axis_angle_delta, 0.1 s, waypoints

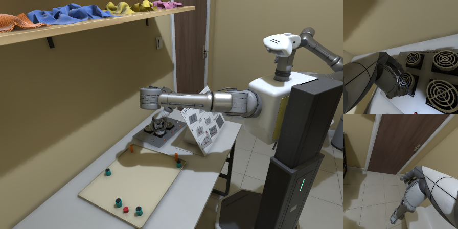R 427 -522 362, 0 0 -100, 100 0 0, 104, tips 9 -10 133, 25 112 135, 7 113 135, -11 113 131. L 550 425 58, 0 0 -100, -26 -96 0, 41, tips 14 -22 134, 26 -79 135, 7 -79 135, -11 -43 71. Base. Camera -539 856 819, 78 -38 -49, -46 -89 -5

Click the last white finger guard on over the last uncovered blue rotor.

right position: 0.0 0.0 0.0; rotation: -0.40 -0.91 0.03 0.1
left position: 0.0 0.0 -0.4; rotation: -0.16 0.14 -0.98 0.7; gripper: 3.2; thumb: 0.0 -0.4 0.0; index: 0.0 0.2 0.0; middle: 0.0 0.2 0.0; ring: 0.0 0.0 -0.1
base: 0.0 0.0 0.0
